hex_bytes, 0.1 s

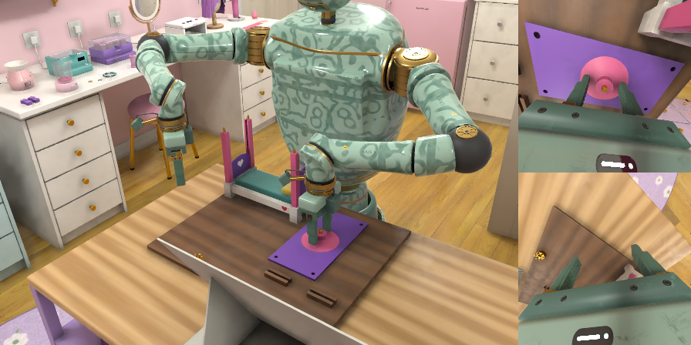R -232 595 1080, 0 100 0, -21 0 98, 92. L 109 699 938, 1 100 0, 61 0 79, 52. Base. Camera 1501, -2 49 87, 100 5 0

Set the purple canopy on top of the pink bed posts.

8008008008008008002A67FA80280080481E801E48800800800
